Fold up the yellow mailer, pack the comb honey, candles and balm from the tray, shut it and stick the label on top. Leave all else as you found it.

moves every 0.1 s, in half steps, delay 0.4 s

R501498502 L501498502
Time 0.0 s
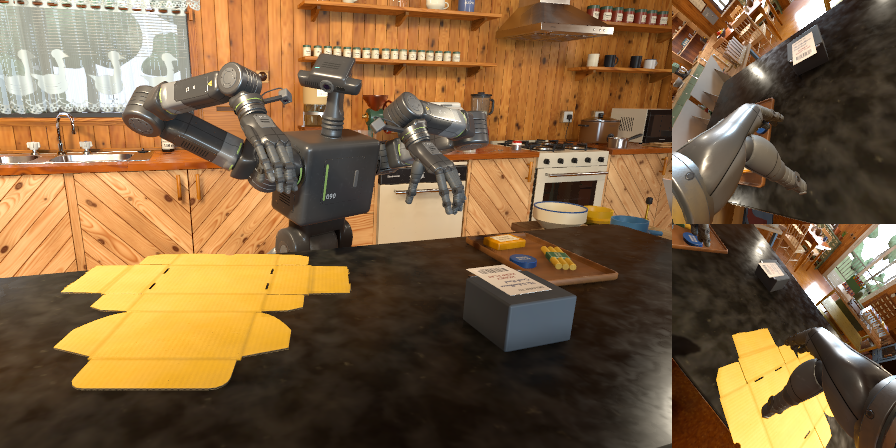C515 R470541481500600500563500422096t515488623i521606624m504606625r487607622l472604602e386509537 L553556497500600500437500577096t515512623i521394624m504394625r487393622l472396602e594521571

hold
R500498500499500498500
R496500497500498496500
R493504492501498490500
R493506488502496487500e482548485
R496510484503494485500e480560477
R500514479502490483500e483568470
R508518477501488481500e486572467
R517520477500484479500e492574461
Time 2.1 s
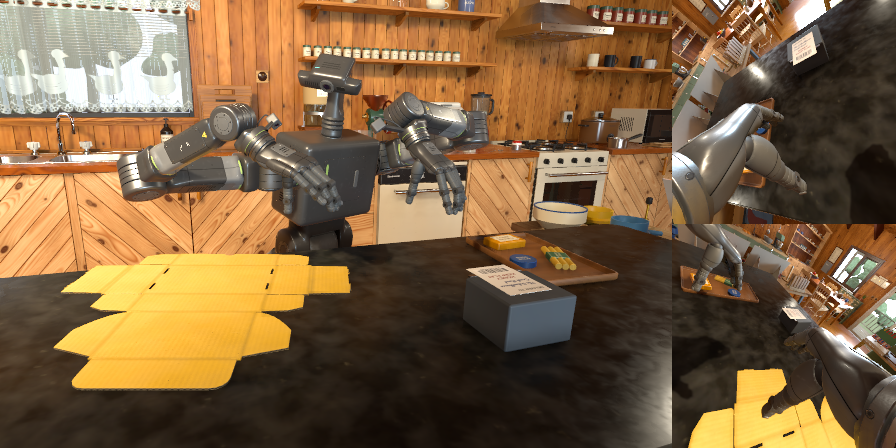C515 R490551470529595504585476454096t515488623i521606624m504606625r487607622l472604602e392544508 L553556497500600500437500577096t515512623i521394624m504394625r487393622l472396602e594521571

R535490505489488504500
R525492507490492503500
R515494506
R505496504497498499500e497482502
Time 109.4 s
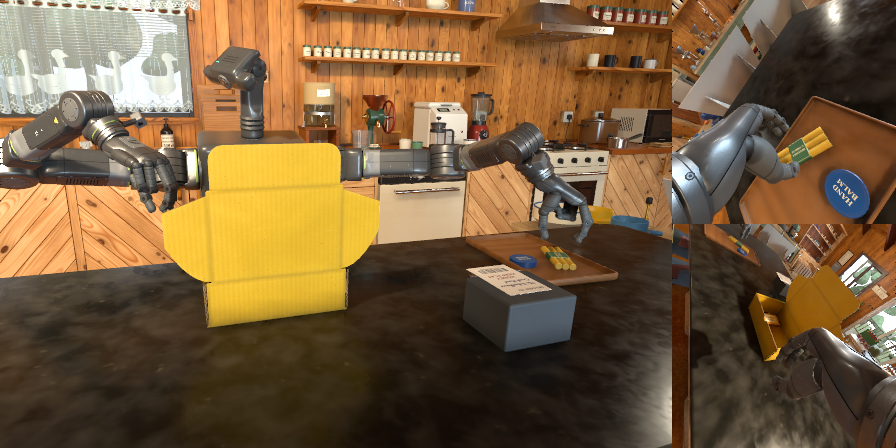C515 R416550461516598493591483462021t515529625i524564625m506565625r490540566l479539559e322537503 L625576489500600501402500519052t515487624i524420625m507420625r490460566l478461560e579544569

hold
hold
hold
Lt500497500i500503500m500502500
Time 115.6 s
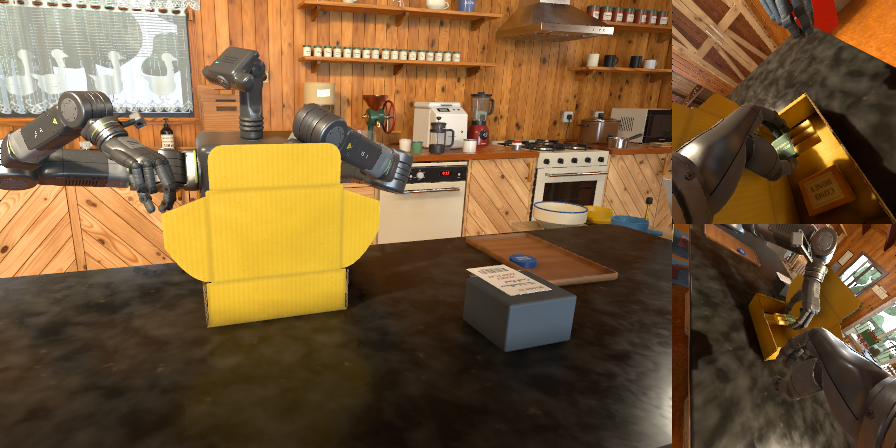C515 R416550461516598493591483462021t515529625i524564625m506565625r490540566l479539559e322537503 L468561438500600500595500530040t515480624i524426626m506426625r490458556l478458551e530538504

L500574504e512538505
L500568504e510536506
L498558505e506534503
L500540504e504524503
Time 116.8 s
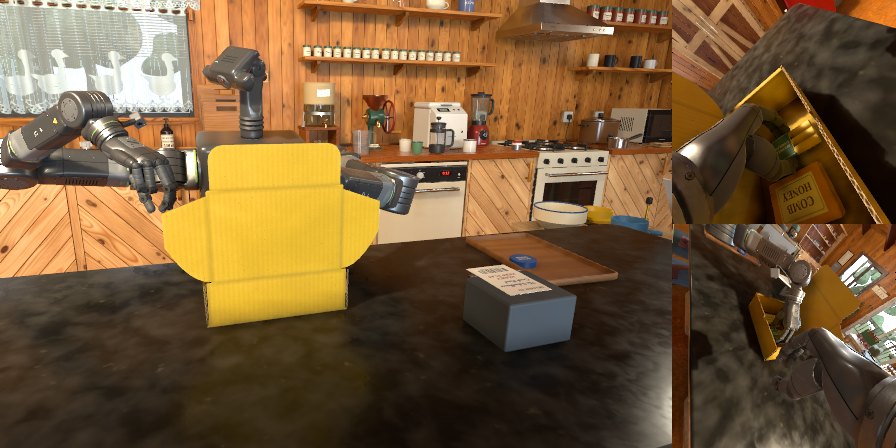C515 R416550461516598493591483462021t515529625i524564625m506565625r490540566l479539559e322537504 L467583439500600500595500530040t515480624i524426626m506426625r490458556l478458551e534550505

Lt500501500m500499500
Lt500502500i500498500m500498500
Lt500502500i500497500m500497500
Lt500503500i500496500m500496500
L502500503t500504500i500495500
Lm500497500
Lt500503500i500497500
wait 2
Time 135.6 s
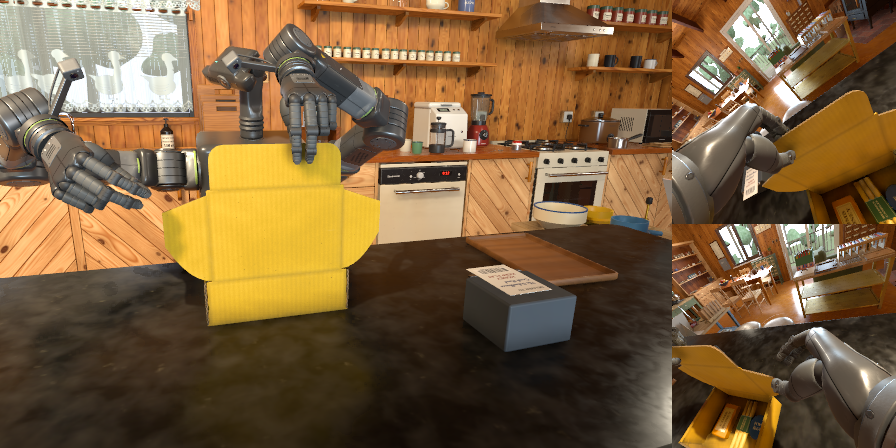C515 R431533407580557518522500402029t515525625i524568625m506569625r490540566l479539559e342532482 L487521424508597475473526593011t515468625i524444626m506439625r490459566l479461560e528514510

Lt500492497i498507497m500503498
Lt502479492i496513495m499507496r500500498l500499498
Lt504467484i495517492m499511492r500500497l501500497
L500498512492500498500t504465482i494518491m499513492l501499497
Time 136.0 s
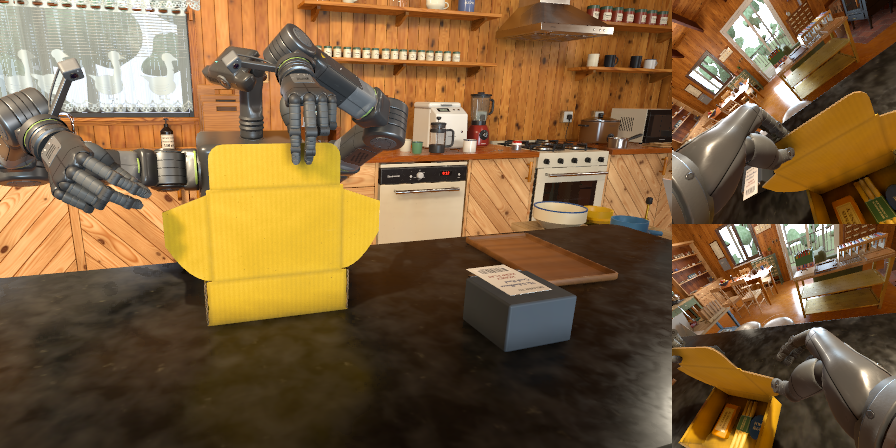C515 R431533407580557518522500402029t515525625i524568625m506569625r490540566l479539559e342532482 L487521424508597475473526593002t515463625i525447626m506445625r490459566l479461560e528514510

L496500530478500494500t505467483i495519491r500500497l501499497
L494502538467500491500r500500497
L494502533468502493500l500500498e539508517
L496502518475502493500r499500497l500500498
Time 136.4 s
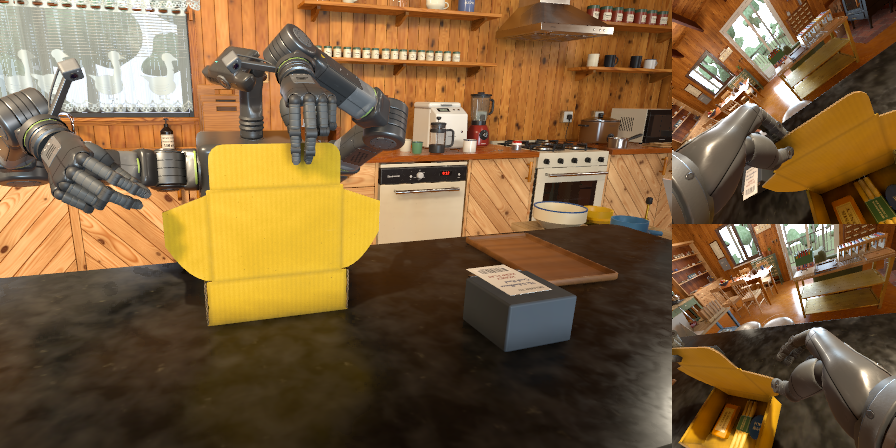C515 R431533407580557518522500402029t515525625i524568625m506569625r490540566l479539559e342532482 L487521424508597475473526593000t515461624i523449626m506448624r490459564l479461558e528514510

L498502513477500492500
L497504511475500493500r500499497l500499498
L498506513473500492500
L498508513470500492500
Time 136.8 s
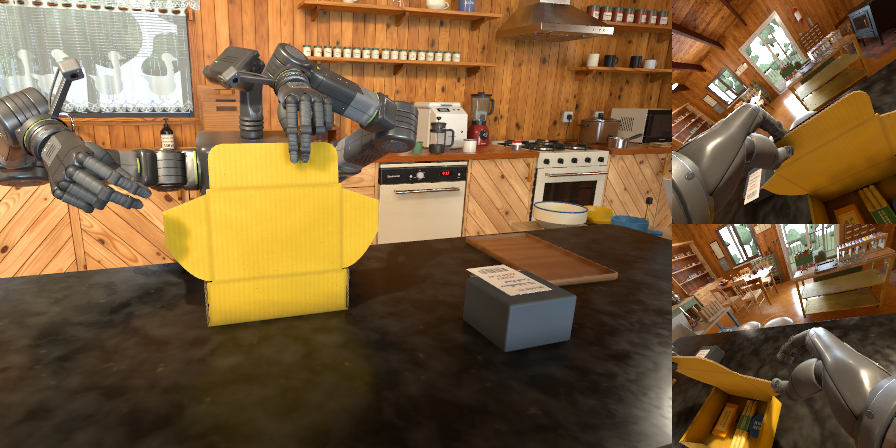C515 R431532407580557518522500402029t515525625i524568625m506569625r490540566l479539559e342532482 L486521429512591459474542587000t516461624i525449626m507448624r491459561l479460555e535515513

L501510513469500490500r499499499l500499499
L500512512469500490500
L500514509469500490500e513516502
L500514509470500492500r500499499
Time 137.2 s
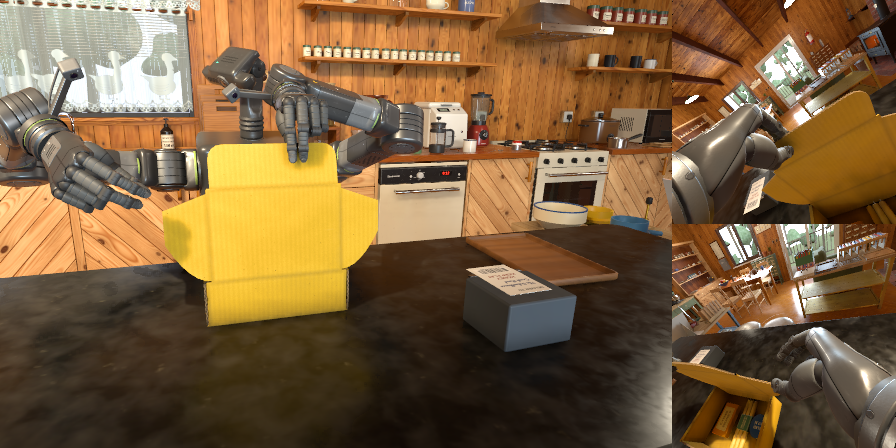C515 R431532407580557518522500402029t515525625i524568625m506569625r490540566l479539559e342532482 L485522430516581444477559578000t516461624i525449626m507448624r490459557l479459552e540518515

L500516509470500492500
L500518509467500491500
L500520509464500488500
L500522509461500488500e501524493
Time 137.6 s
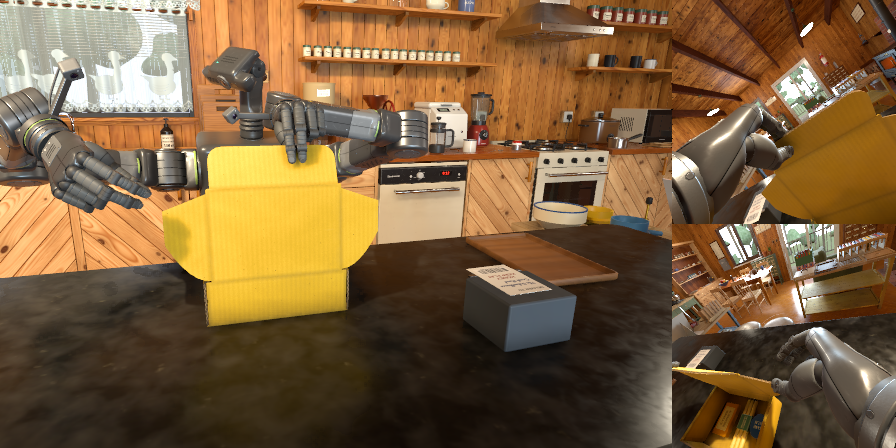C515 R431533407580557518522500402029t515525625i524568625m506569625r490540566l479539559e342532482 L485523432520569430481572566000t516461624i525449626m507448624r490458557l478458551e542520515

L500522509460498486500
L500524509461498488500
L500524509464500488500
L501524506464500488500
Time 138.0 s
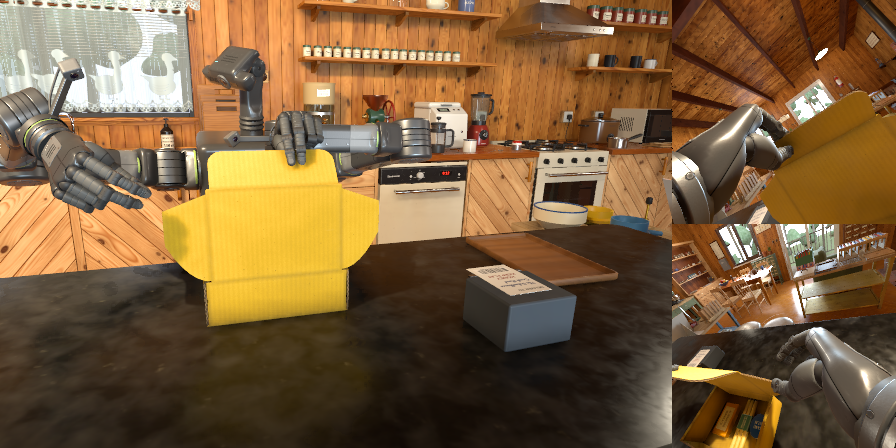C515 R431533407580557518522500402029t515525625i524568625m506569625r490540566l479539559e342532482 L484524433524551417485586549000t516460624i525449626m507448624r490457556l478458551e543524515

L501524506464500488500e490528487
L502526503469498490500
L502528503480498493500
L501534506489498497500
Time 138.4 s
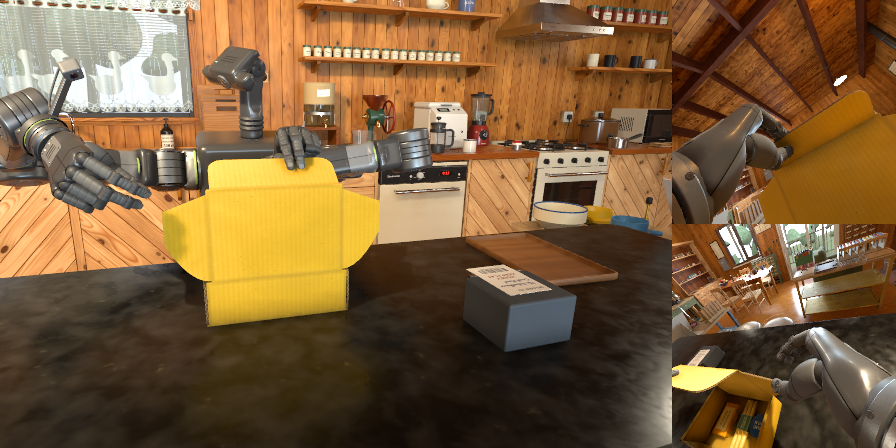C515 R431533407580557518522500402029t515525625i524568625m506569625r490540566l479539559e342532482 L484527435527526407492596525000t516460624i525449626m508448624r490457556l478458551e543529513

L500540512
L500534512
L499522507502500499500
hold
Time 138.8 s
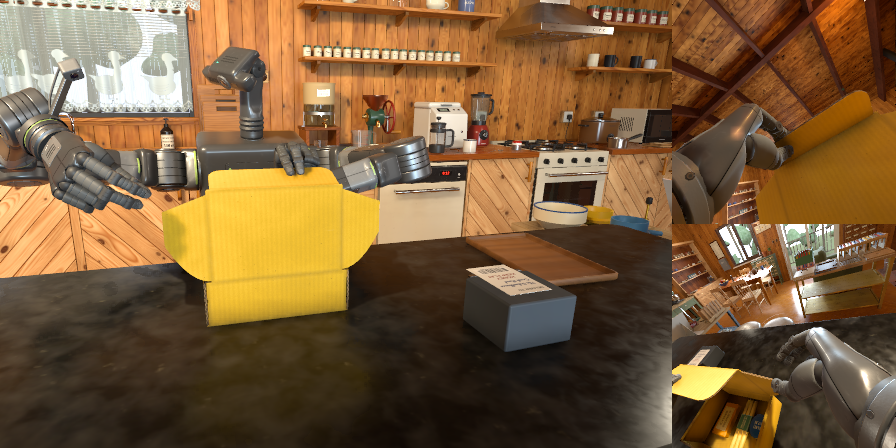C515 R431533407580557518522500402029t515525625i524568625m506569625r490540566l479539559e342532482 L484530436528505404498600505000t516460624i525448626m508448624r490457556l478458551e542534511

hold
hold
L503504496t503475489i495515493m498510495
L503496498t501491497i498505498m499504498
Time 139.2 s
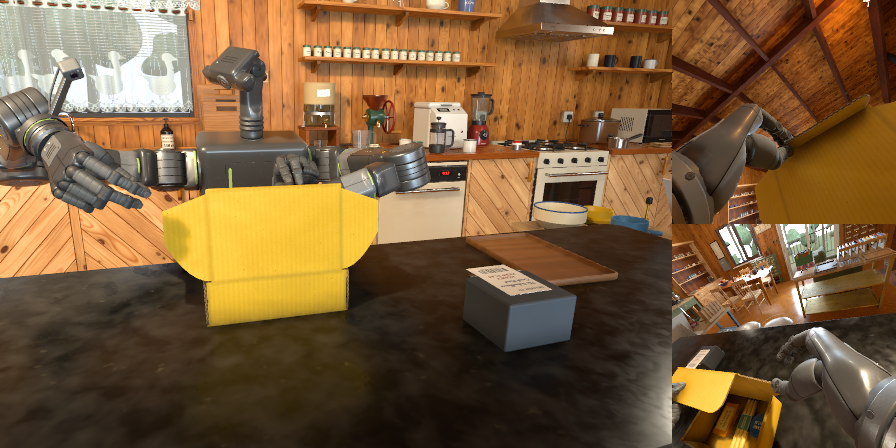C515 R431532407580557518522500402029t515525625i524568625m506569625r490540566l479539559e342532482 L483535438528502404499600501000t516460624i525448626m508448624r490457556l478458551e541538510

L502486503510498501500t500501500i500499500m500499500e502482503
L499476514515498503500m500498500e504472507
L493462536525498507500t500502500i500499500m500498500e506462510
L490454556533500509500t500502500i500499500m500498500e512458516
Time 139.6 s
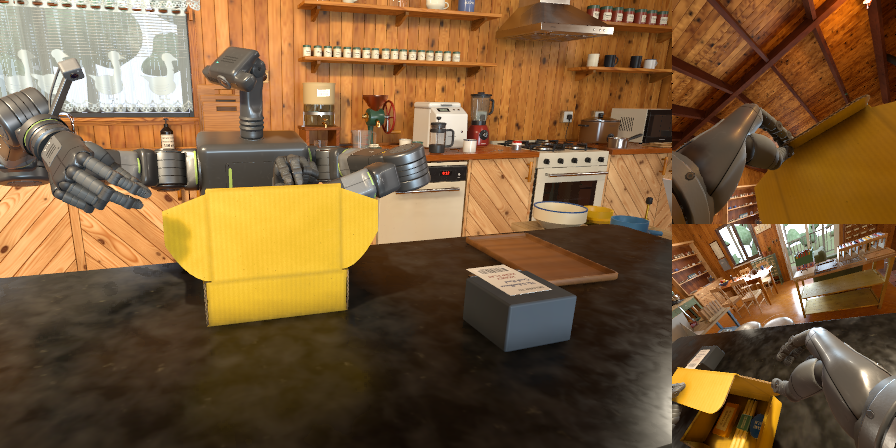C515 R431533407580557518522500402029t515525625i524568625m506569625r490540566l479539559e342532482 L483535438527502404499600502000t516461624i524448626m507448624r490457556l478458551e541538510

L501456559536504514500t500505500i500494500m500495500r500501501l500501501
L519466547535510517500t500510500i500485499m500488500r500503503l500500503
L540478530532514521500t499514500i499481497m499485500r500502506l501502505
L554484518529518523500t499510500i499487498m499490501r500501504l500501503
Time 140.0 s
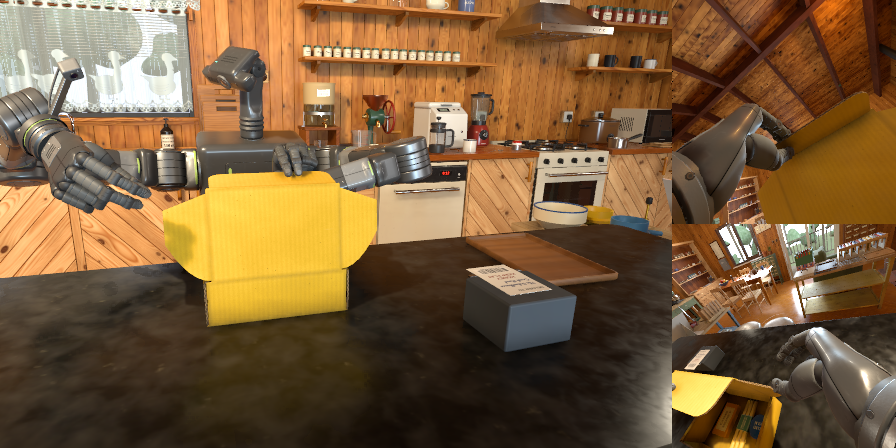C515 R431533407580557518522500402029t515525625i524568625m506569625r490540566l479539559e342532482 L482530442528514405496599513003t516463624i525445627m507445624r490457556l478458551e542533511

L558488513527518524500i499496500r500500503l501502503e574502571
L559490511527518524500i500502501r500500502l501501503e567500575
L557490512527518524500r500500502l501501503e563498579
L560492512529520523500r500500502
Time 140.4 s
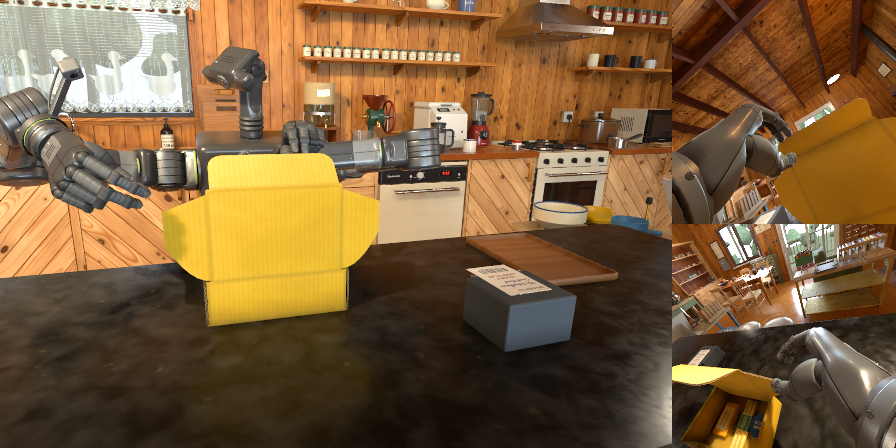C515 R431533407580557518522500402029t515525625i524568625m506569625r490540566l479539559e342532482 L487526450516540410485591538033t515476624i524427624m507429625r490460561l478460556e553529521

L560492512529520523500r500500502l500500501
L559490511529518523500r500500502l500500501
L557492512527518524500
L558492509527518524500
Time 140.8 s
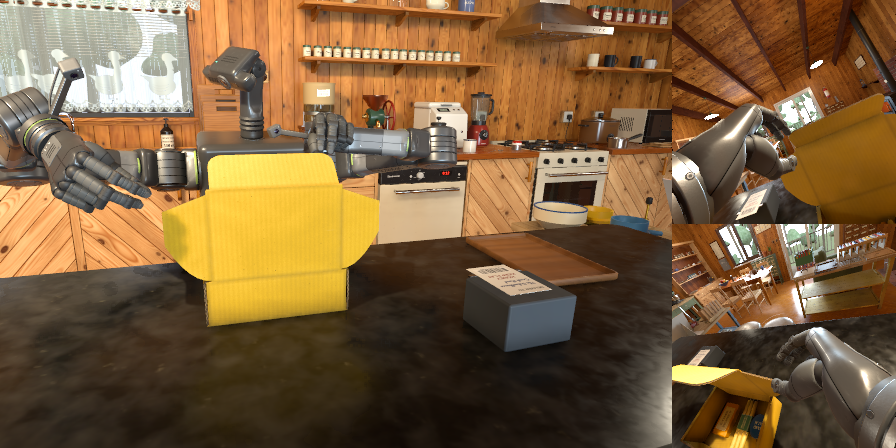C515 R431532407580557518522500402029t515525625i524568625m506569625r490540566l479539559e342532482 L496525452500556417479581554034t515477624i524429625m507429625r490460564l479461559e563529532

L557494507529520523500
L552496503528518526500
L546502492526514529500
L539508480523508533500
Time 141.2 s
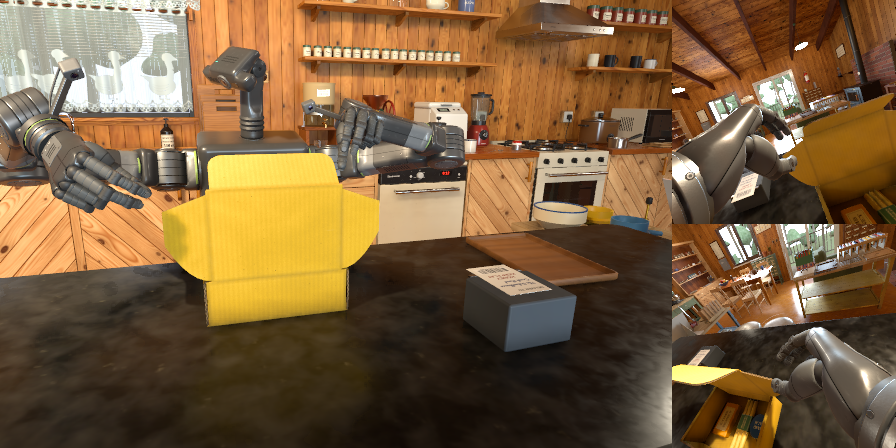C515 R431533407580557518522500402029t515525625i524568625m506569625r490540566l479539559e342532482 L506524454481569430475566571034t515478624i524429625m507429625r490460566l479461560e572530547

L532514468521504534500e499504494
L530516463521502534500
L526518460521502534500
L526520460521502534500
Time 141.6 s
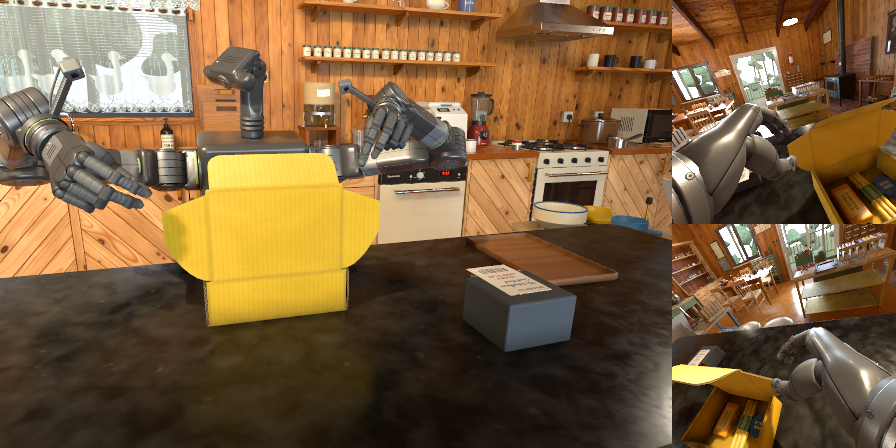C515 R431532407580557518522500402029t515525625i524568625m506569625r490540566l479539559e342532482 L515524454461574446474547584034t515478624i524429625m507429625r490460566l479461560e575532556

L526520460521502534500
L526520460521502534500
L527518462521500534500
L525518463519500533500
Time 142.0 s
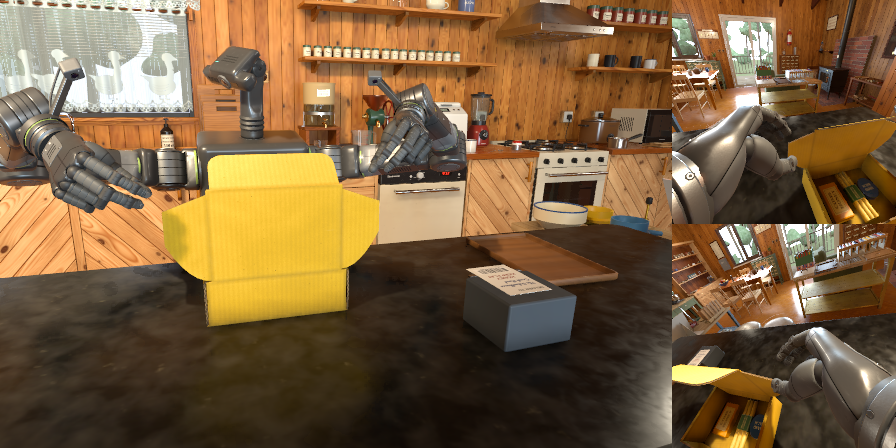C515 R431533407580558518522500402029t515525625i524568625m506569625r490540566l479539559e342532482 L521528446441570459466525591034t515478624i524429625m507429625r490460566l479461560e574534552

L517512477513500523500
hold
L501496502
hold
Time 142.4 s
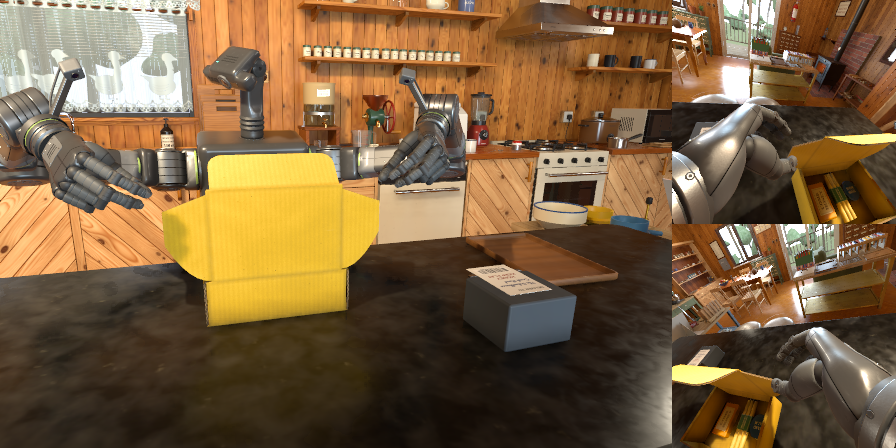C515 R431533407580558518522500402029t515525625i524568625m506569625r490540566l479539559e342532482 L525531439428561468464506593034t515478624i524429625m507429625r490460566l479461560e573536547

hold
hold
hold
R500500500 L498498501
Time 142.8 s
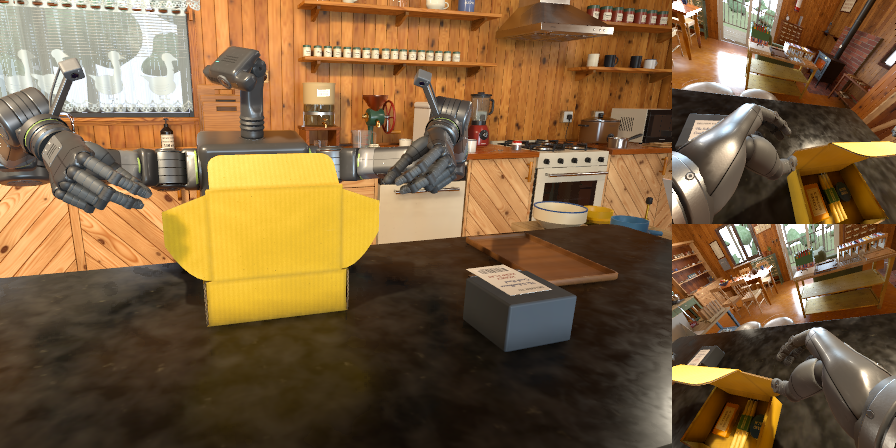C515 R431532407580557518522500402029t515525625i524568625m506569625r490540566l479539559e342532482 L526532437423557470464500593034t515478624i524429625m507429625r490460566l479461560e572538545

hold
R498498501 L498498501
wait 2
R524518514500504500500 L477518488500502500500t500499500
R548538524500508500500 L454538475t501491498i499505499m500504499r500500499l500500499
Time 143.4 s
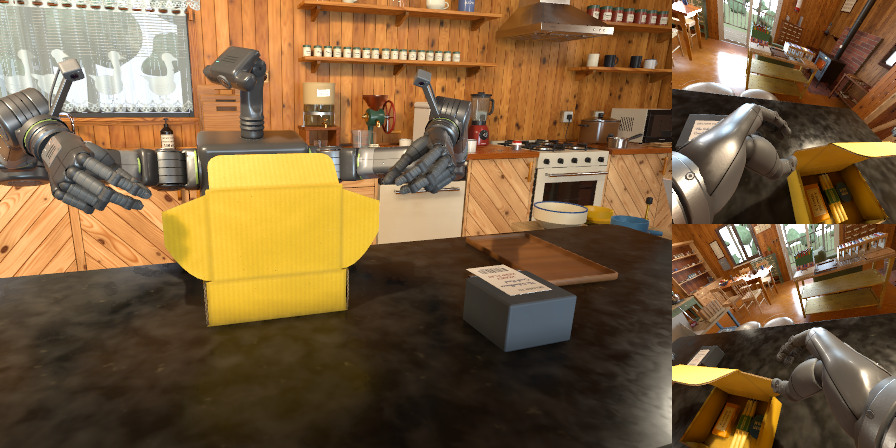C515 R431533407580557518522500402029t515525625i524568625m506569625r490540566l479539559e342532482 L526533436424557470464500593034t515478624i524429625m507429625r490460566l479461560e572537544

R560548526 L440548472t500499500i500502500m500502500r500499500l501500500e485508469
R553538516 L449538478t501493499i499503499m500504499l500500499
R534522511 L467522491t501483495i499508498m499508497r500499498l500499498
Lt500498500i500501500m500501500r500501500l500499500
R502498503 L499498503t499509502i501497501m500497501r500501501l500500501
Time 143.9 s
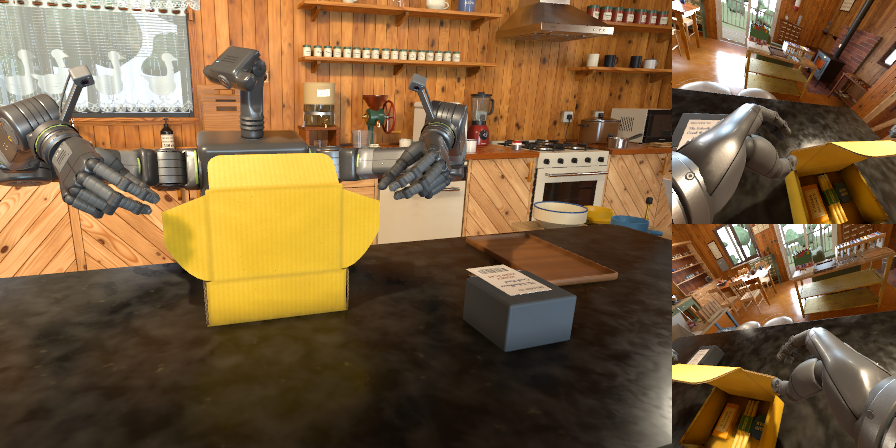C515 R435536409580558516520500402029t515525625i524568625m506569625r490540566l479539559e342532482 L522536434423557471464500593030t515475624i524430625m507430625r490460566l479461560e571539542

Lt499513503m500495502
Lt500506502
Rt500508500i500496500m500495500 Lt500496501i500503501m500504501
Lt500494500
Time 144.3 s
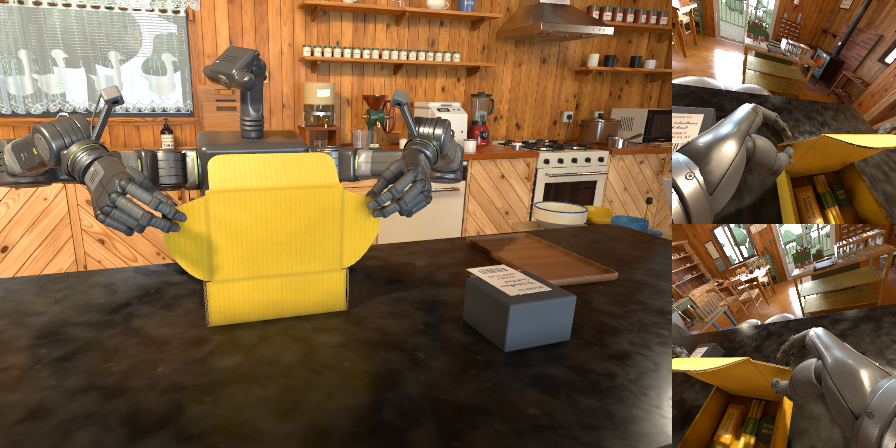C515 R442542411580557515518500402029t515525625i524568625m506569625r490540566l479539559e343533481 L515542431423557471464500593012t516464621i523436624m506436623r490459564l479460558e569539539

Ri500496500m500495500 Lt500493500i500505500m500505500
Rt500506499i500496500m500495500 Lt500494500i500507500m500506500
Rt500505500i500496500m500495500 Lt500495500i500506500m500506500
Rt500505500i500495500m500495500 Lt500495500i500506500m500506500
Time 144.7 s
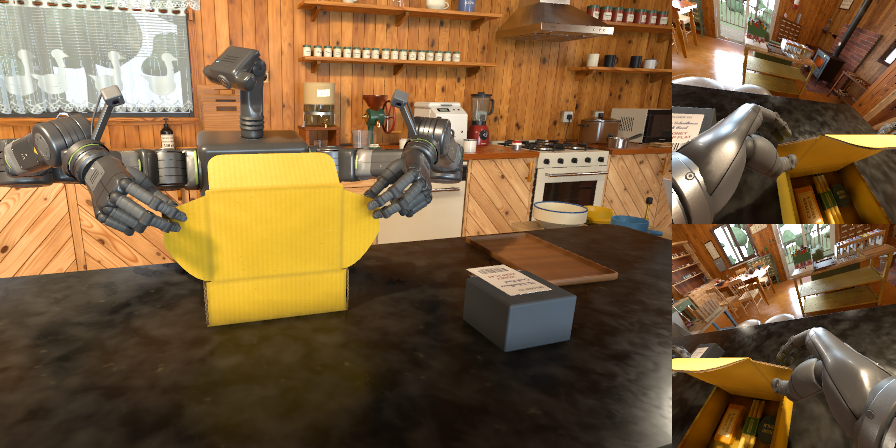C515 R442542411580557515518500402026t515527625i524567625m506567625r490540566l479539559e343533481 L515542431423557471464500593027t515474625i524432625m506432625r490460566l478461559e569539539

Rt500504500i500495500m500495500 Lt500494500i500507500m500506500
Rt500505500i500495500m500495500 Lt500494500i500507500m500506500
Rt500500499i500495500m500495500 Lt500494499i500506499m500506499
Rt500499500i500495500m500495500 Lt500495498i499503498m500502498
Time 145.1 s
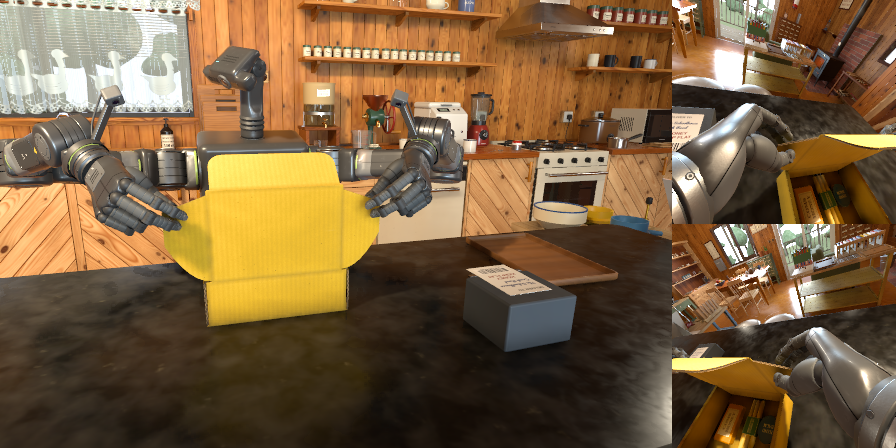C515 R442542411580557515518500402011t515536624i524562625m506560625r490540566l479539559e343533481 L515541431423557471464500593011t515466625i524440626m506440626r490460566l478461559e569539539

Ri500495500m500500499 Lt501489496i498504498m500504497r500499498l501500498
Rt501509498i499499499m500498498 Lt502483493i498506497m499506496r500500497
Rt501516495i498497498m500496498r500500497l500500497 Li498507497r500500497l501500497
Rt502519493i498495497m499493496l501500497 Li498508497m499508496r500500497
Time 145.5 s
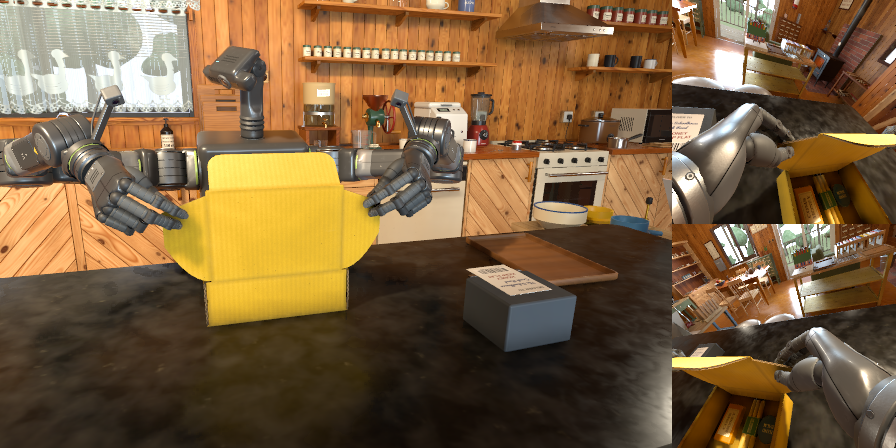C515 R442542411580557515518500402002t515539625i524556625m506555626r490540566l479539559e343533481 L515541431423557471464500593000t515462625i524447626m506446626r490460566l478461559e569539539

Rt502516494i498493497m499492496r500500497 Lr500500497l501500498
Rm499491496r500500497l501501498 Lr500500497l500500498
Rl500500498 Lr500500497l500500498
Rt501515494r500500497l500500498
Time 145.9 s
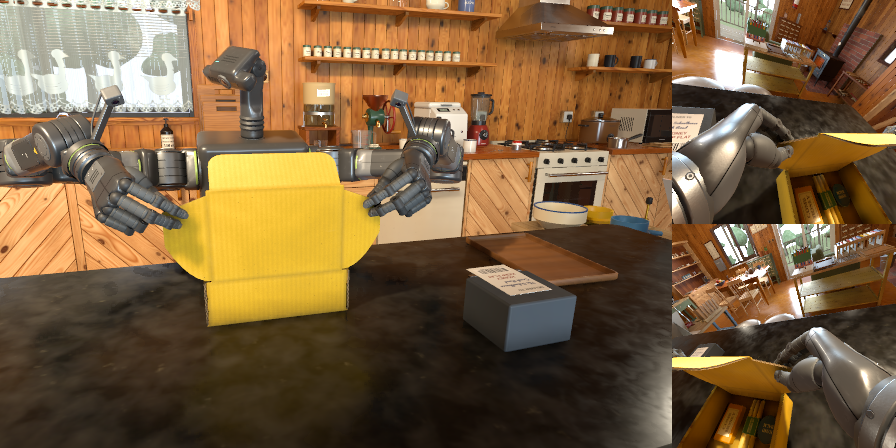C515 R442542411580557515518500402000t515540624i524554625m507554625r490540565l479539559e343533481 L515542431423557471464500593000t515460624i524447625m506446625r490460563l479461557e569539539

Rr500500497l500500498 Lr500499497l500499498
hold
Rr499501498l500501498
R499498503500506500500 L500498504500494500500t501485494r499499499l500499499
R499500507500518500500e491480509 L498500508500484500500
